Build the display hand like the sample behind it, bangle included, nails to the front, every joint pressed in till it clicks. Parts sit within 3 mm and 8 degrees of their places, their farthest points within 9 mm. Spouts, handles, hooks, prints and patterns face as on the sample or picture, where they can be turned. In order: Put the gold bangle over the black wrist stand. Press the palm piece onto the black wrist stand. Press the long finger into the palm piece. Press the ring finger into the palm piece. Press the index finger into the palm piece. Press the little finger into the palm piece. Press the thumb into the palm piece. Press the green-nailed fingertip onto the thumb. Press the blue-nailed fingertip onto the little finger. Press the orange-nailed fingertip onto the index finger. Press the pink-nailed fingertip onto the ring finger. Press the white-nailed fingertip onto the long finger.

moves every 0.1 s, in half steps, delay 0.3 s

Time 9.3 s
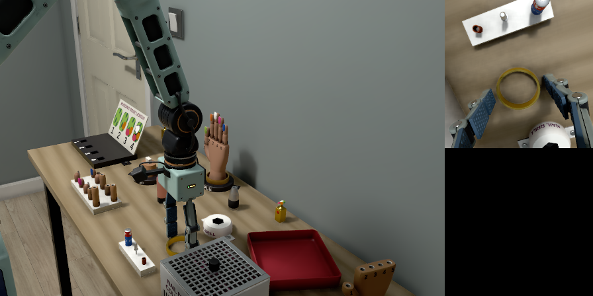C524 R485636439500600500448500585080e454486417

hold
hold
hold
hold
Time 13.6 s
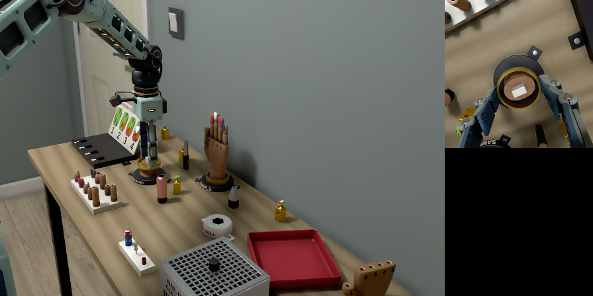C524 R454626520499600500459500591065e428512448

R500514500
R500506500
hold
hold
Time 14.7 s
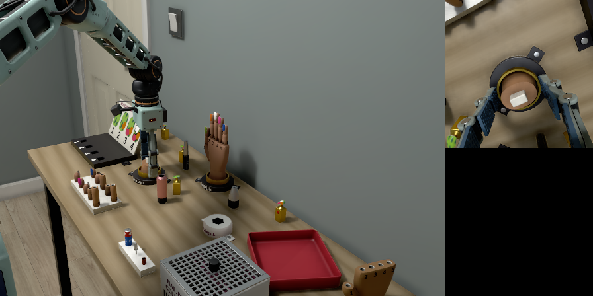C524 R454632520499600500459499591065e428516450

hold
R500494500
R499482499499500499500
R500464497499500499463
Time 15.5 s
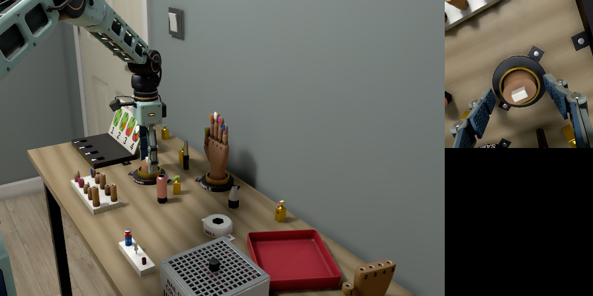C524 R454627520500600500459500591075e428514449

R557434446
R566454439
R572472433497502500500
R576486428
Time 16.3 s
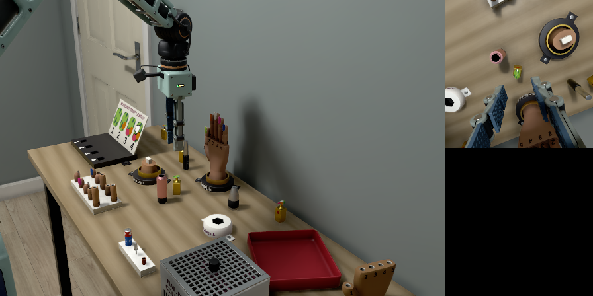C524 R477603498500600499459500591042e435492434

R576504428
R579504425
R576502426500502500500
R577502427
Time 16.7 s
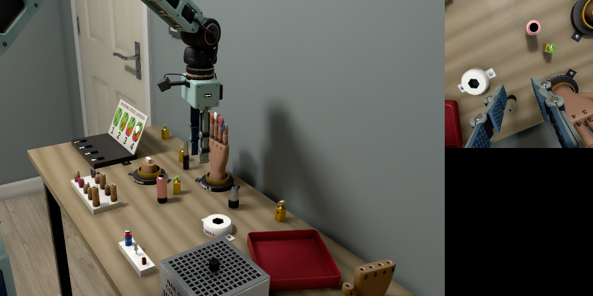C524 R494604482500600500460500592042e443488427

R577504427
R576504428
R576502428499502499500
R577502427
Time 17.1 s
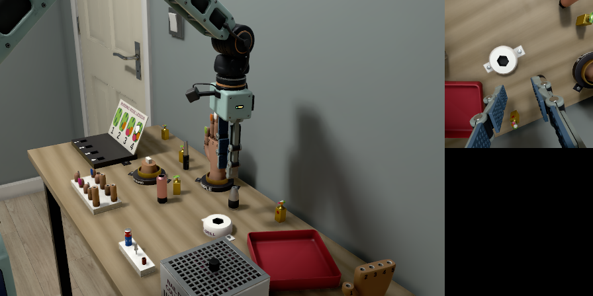C524 R511604466500600500461500592042e452487420

R574504427
R576504426e540518477
R576504428500502500500
R577504427
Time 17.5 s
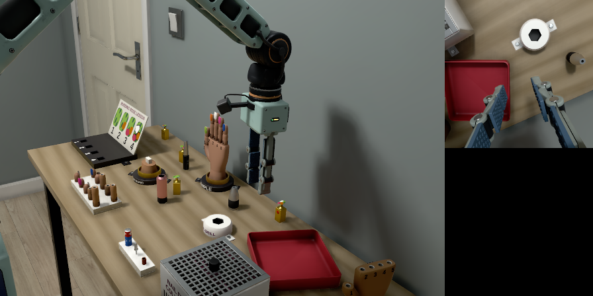C524 R528605450500600500462500592042e461489414

R579504425
R577504427
R573504429499502499500
R574506427
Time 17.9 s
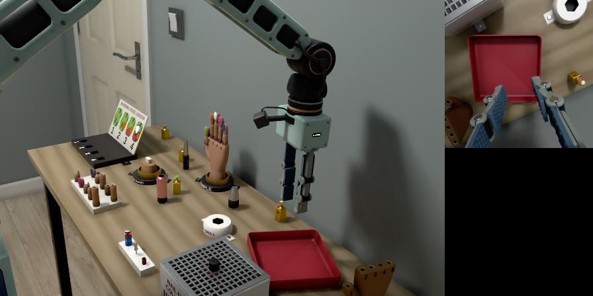C524 R544606434499600500462500593042e471494407

R577506427
R575510430
R565512437
R554516449
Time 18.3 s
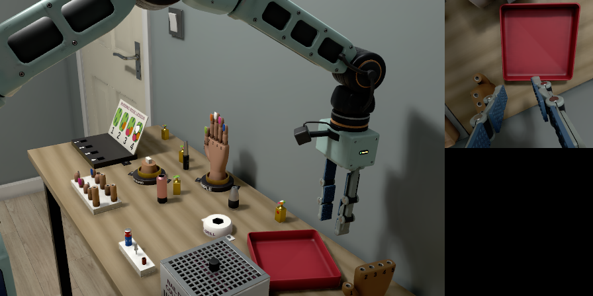C524 R561607418499600499463500593042e481502400

R535516467
R519514482
hold
R501502499
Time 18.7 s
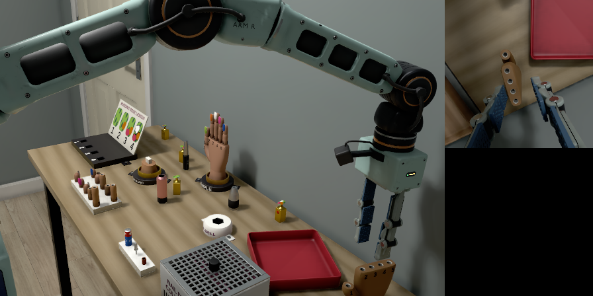C524 R574609405499600500463500593042e491514392

hold
hold
R501508499
R501518496
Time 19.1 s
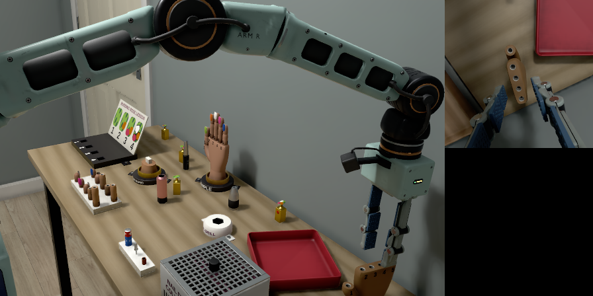C524 R576611403500600500463500593042e492517390

R501528496
R500534497
R500534500
R500530500
R500522500
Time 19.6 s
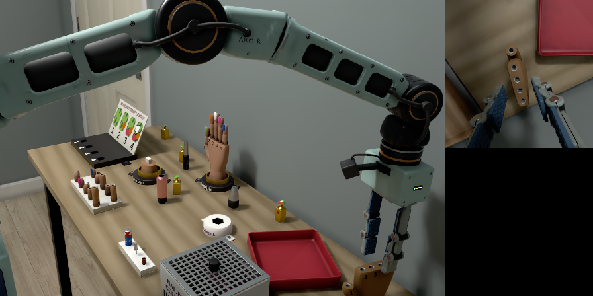C524 R576614403500600499463501593042e493519390

R500516500
R500506500
hold
hold
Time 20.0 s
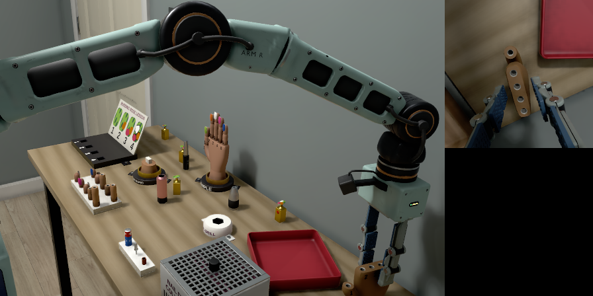C524 R576621403500600499463500593042e494522390

R500500500501500501460
R500500500501500501460
R500500500500500500461
hold
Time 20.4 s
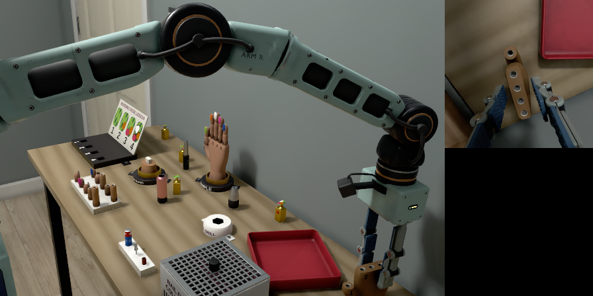C524 R576622403500600499463500593042e494522390

hold
hold
hold
hold
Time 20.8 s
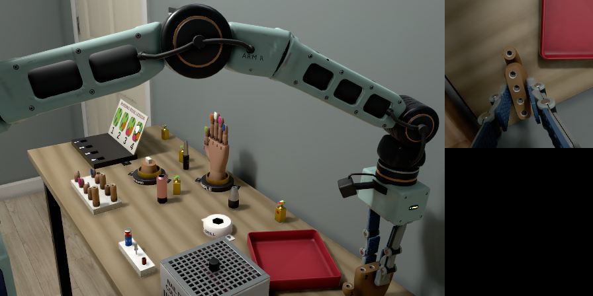C524 R576622403500600500463500593026e494523390

R500490500
R500478500
R499460501500502500500
R496440504
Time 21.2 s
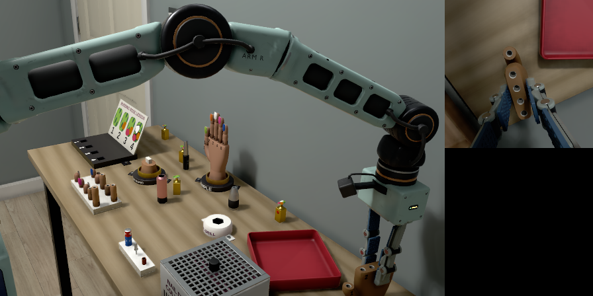C524 R576622403500600500463500593026e494523390

R486416512500506500500
R477398522500510500500
R459396539500514500500
R444410552500520500500
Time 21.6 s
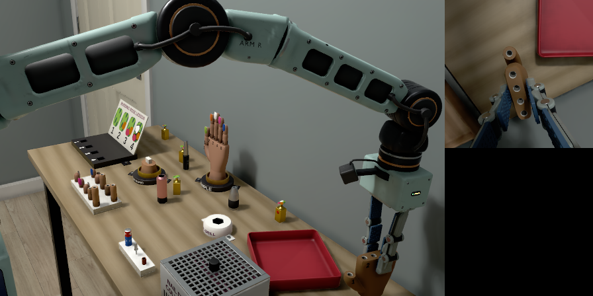C524 R576614403500600500464500593026e493518390

R428434567499526501500
R416456580499528501500
R413482583499528501500e434450548
R411494586501530501500
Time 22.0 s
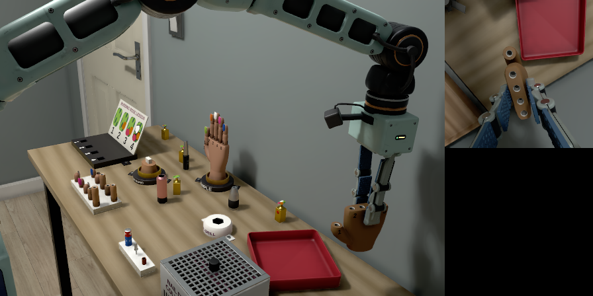C524 R568593411501600500474500597026e483502394

R411502586501530501500
R411502586500530500500
R409504588500530500500
R411504586501530501500
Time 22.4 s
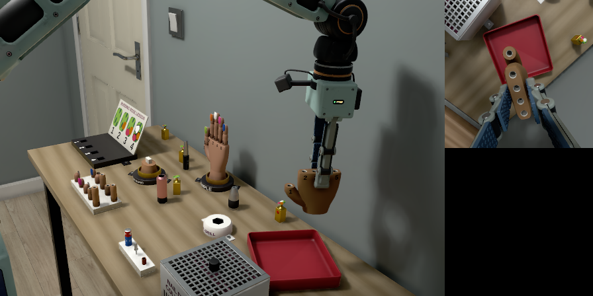C524 R549587429500600500496500600026e469489404

R411502586500530503500
R412502585500530503500
R409504588501530501500
R409502588500530500500
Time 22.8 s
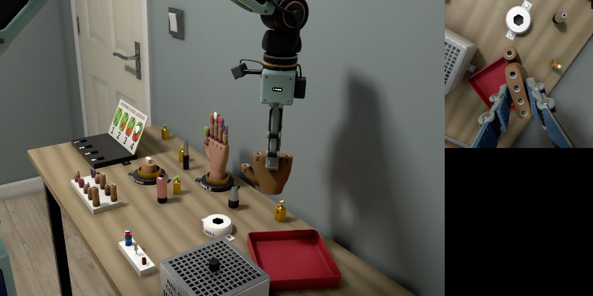C524 R529588448501600500519500598026e456484412

R409502585500530500500
R412504585500530500500
R411504586501530501500
R411502586501530501500
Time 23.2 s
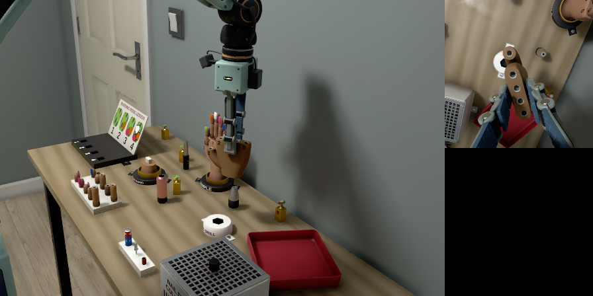C524 R509589468500600500541500591026e445483420

R409502588501530501500
R411504586501530499500
R411506586501528499500e450530541
R411510586501524501500
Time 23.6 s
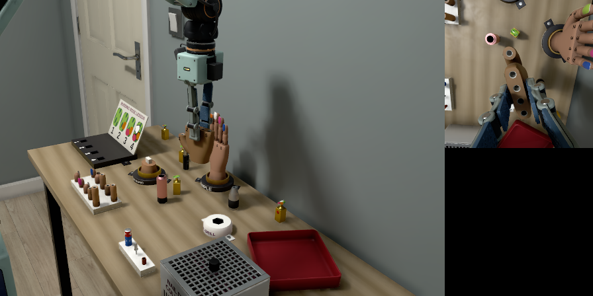C524 R489589486499600500561501579026e434485428

R414520586501520501500
R419532580501516501500
R435544563501510501500
R457550542
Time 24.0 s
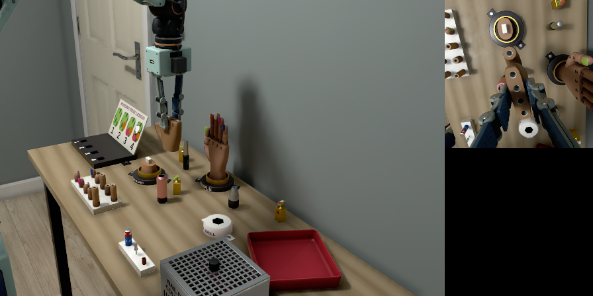C524 R469591505500600499576501565026e424492437

R478544521503502500500
R493530507
R500514500
hold
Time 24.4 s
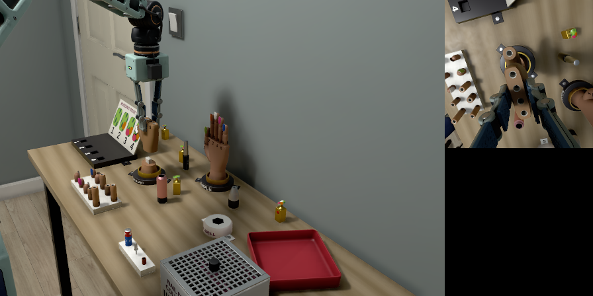C524 R455600519499600499581501559026e419502445

hold
hold
R500502500
R499506499499500499500
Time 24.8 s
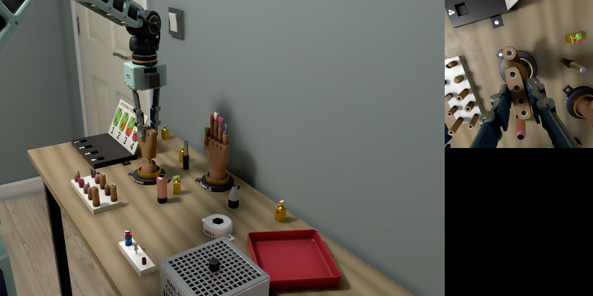C524 R454604520499600500581500558026e419504446

R499508499
R499506499
R501506499
R500506500
R500506500
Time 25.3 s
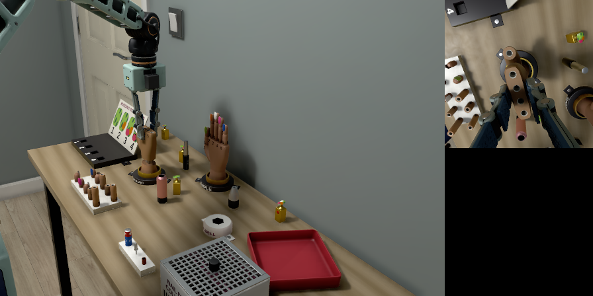C524 R454606520500600500581500558026e419505446

R500508497
R500510497
R500510497
R500510497
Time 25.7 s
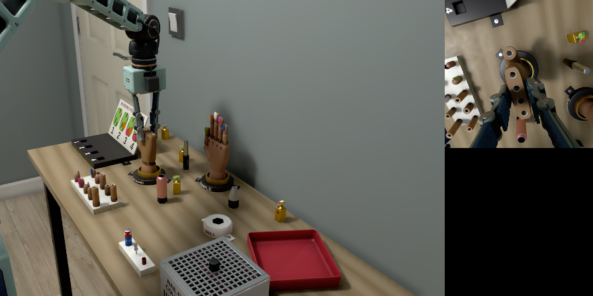C524 R454607520500600500581500558026e419505446

R500512497
R499512499
R499514499
R498518496
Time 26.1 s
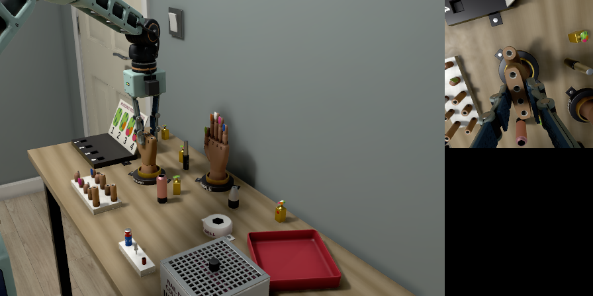C524 R454609520500600500581500558026e419505447

R498524496
R498528496
R498534496
R498538496
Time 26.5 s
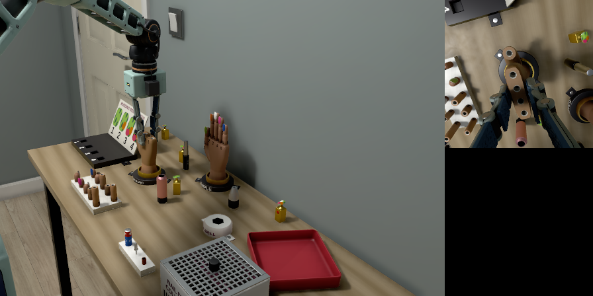C524 R454610520500600500581500558026e419506447

R498544496
R498548496
R498554496
R502504504
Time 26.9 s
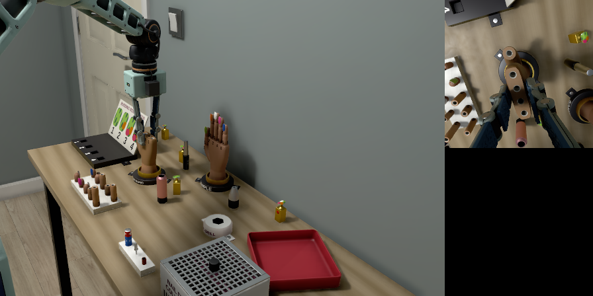C524 R454610520500600501581500558026e419507447

R502504504497500500500
R502504504500500500500
hold
hold
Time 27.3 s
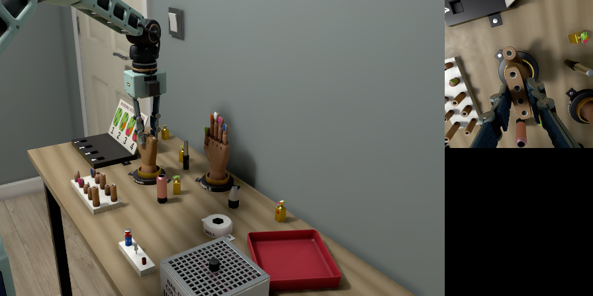C524 R454610520500600500581500558026e419507447

hold
R501500501500500500500
hold
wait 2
R500500500
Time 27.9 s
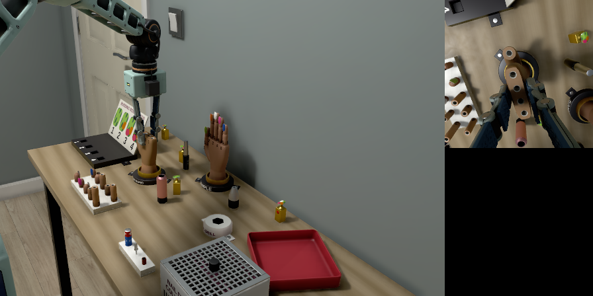C524 R454610520500600500581500558026e419506447

hold
hold
hold
R500500500500500500515
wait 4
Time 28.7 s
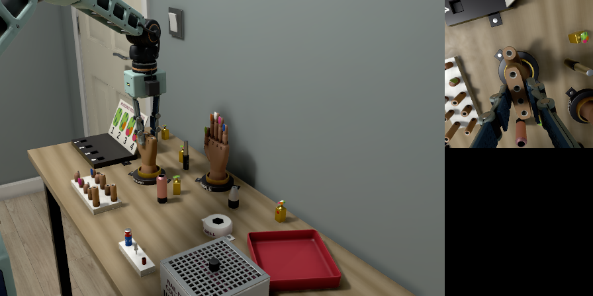C524 R454610520500600500581500558028e419506447

R500492500
R500478500500500500483
R497460497
R494450489
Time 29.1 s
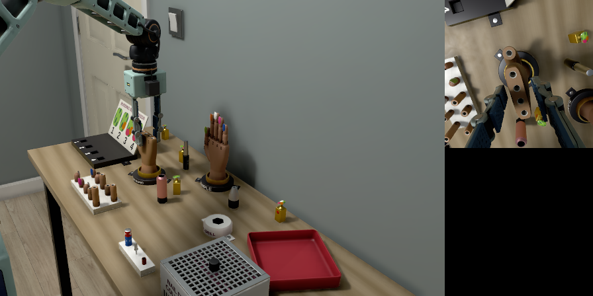C524 R454610520500600500581500558041e419506447

R481460464
R469482436
R459504423
R455518416
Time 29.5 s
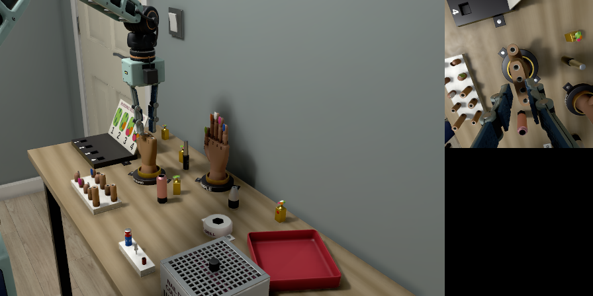C524 R453601518500600500581500558024e418502445

R455530413
R455534413
R455538413
R456540417
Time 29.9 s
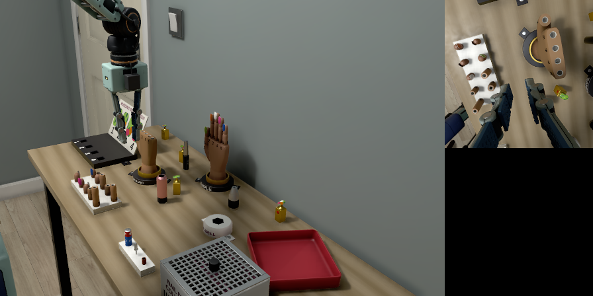C524 R444602501500600501581500558024e411488435

R459542423
R464538435
R477532457
R486526474
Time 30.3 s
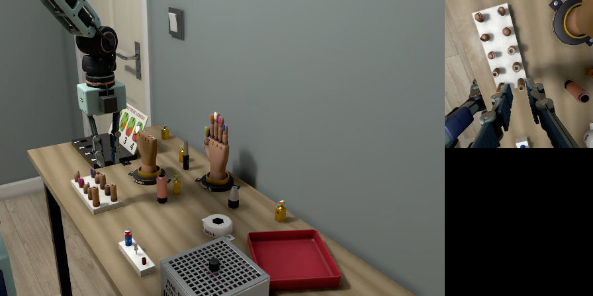C524 R434611483500600501581500558024e406480427

R494514489
hold
hold
R501500501
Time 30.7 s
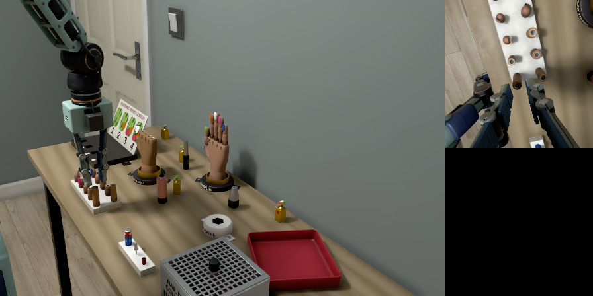C524 R429617474500600500581500558024e405478425

hold
hold
R500512500
R499524499
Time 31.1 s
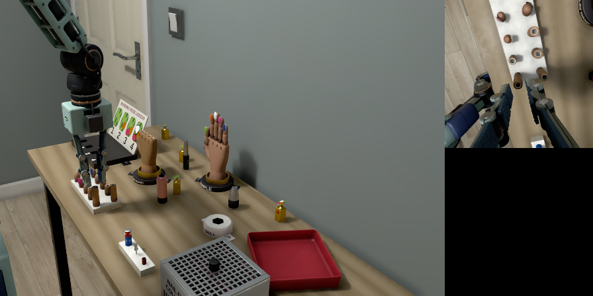C524 R429617474500600500581500558024e405478425

R497536500500498500500
R500542500
R501544501
R500540500
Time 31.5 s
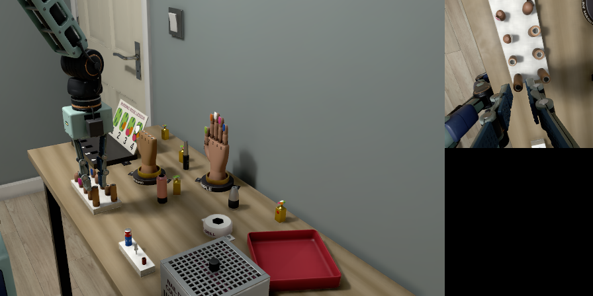C524 R429621474500600500581500558024e405480427

R500530500
R499520499
hold
hold
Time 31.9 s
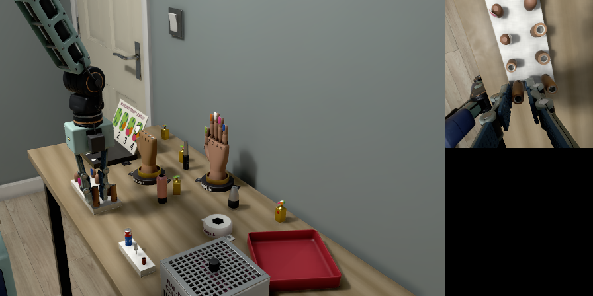C524 R429630474500600500581500559024e407485432

R500500500
R500502500500500500476
hold
hold
hold
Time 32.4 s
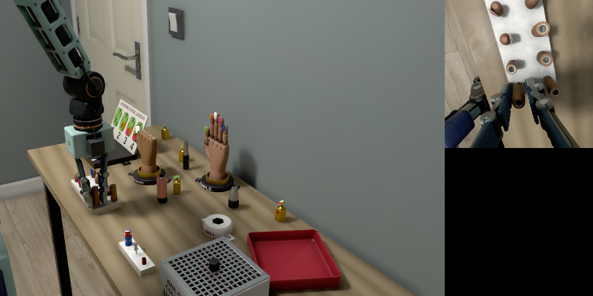C524 R429632474500600500581500559024e407487434

hold
hold
hold
hold
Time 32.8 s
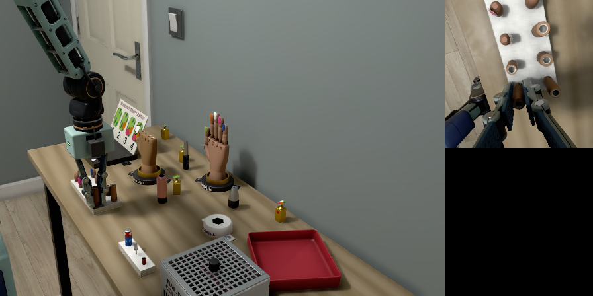C524 R429632474500600500581500559016e407487434

R500490500
R501480501
R503464503
R503450508
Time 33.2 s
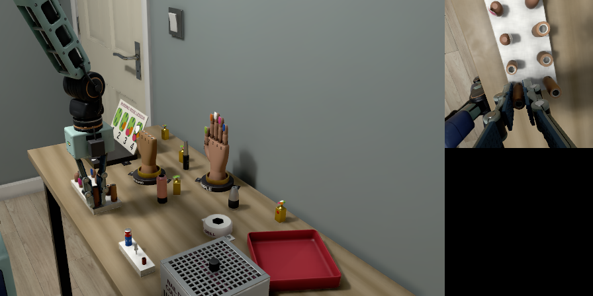C524 R429632474500600500581500559015e407487434

R511436524
R519426542499500501500
R527430557
R533438568
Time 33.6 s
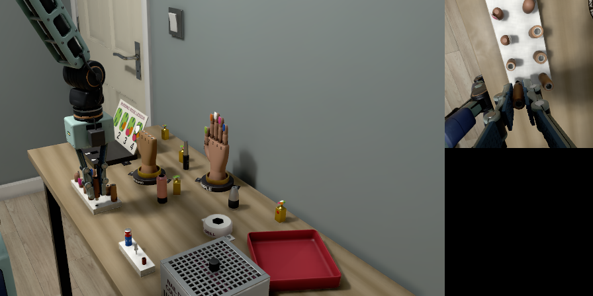C524 R430624475500600500581500559015e406483430

R539446576
R538454577
R539458582
R541462583
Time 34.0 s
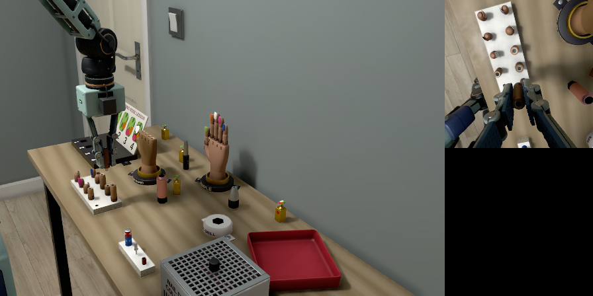C524 R435609487499600499581501559015e407481428

R542466584
R541474583503498500500
R536486576
R530502562
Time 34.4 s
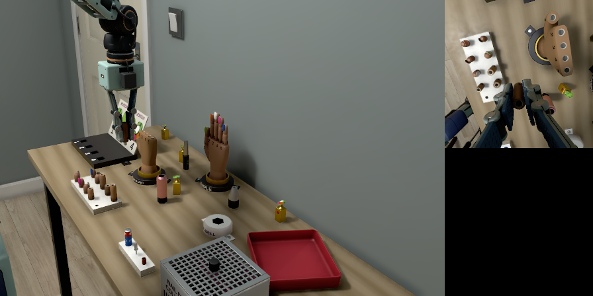C524 R444599504499600499581501559015e411488435

R518514540
R506518517
R500512506
hold
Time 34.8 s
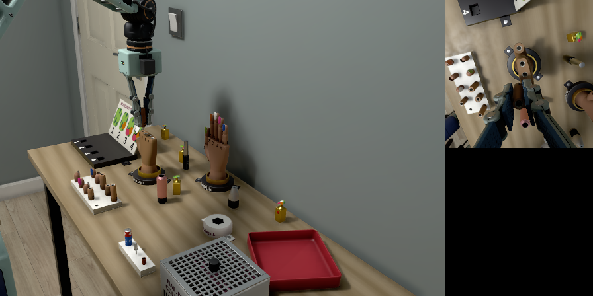C524 R452596520499600499580501559015e418500444

hold
hold
hold
R499502499
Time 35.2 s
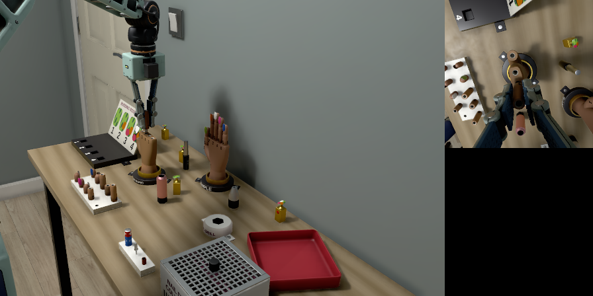C524 R453599522499600500580501559015e420503445

R496504499
R496504499
R499506499
R500506500
R500506500
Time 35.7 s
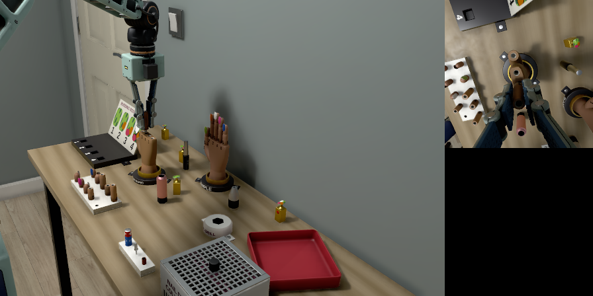C524 R452599522499600500580501559015e419503445

R500508500
R500510497
R500514497
R498520496
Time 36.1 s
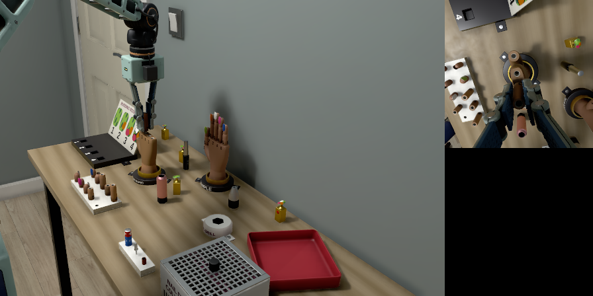C524 R452600522499600500580501559015e419503446

R498524496
R496524496
R497520494
R497524494
